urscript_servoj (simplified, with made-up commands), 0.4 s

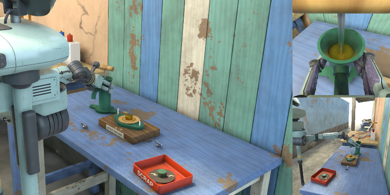R joints -99 83 83 106 -55 -48 145, 758 430 119, 80 29 -53, 34 -94 0, 57. Torso joints 601. Base. Camera -288 -1020 727, 63 70 -34, 75 -66 4
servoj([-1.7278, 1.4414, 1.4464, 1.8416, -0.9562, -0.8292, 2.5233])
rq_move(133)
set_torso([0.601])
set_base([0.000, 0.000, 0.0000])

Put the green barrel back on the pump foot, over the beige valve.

servoj([-1.7275, 1.4792, 1.4104, 1.8511, -1.0005, -0.8559, 2.5236])
rq_move(154)
set_base([0.000, 0.000, -0.0004])
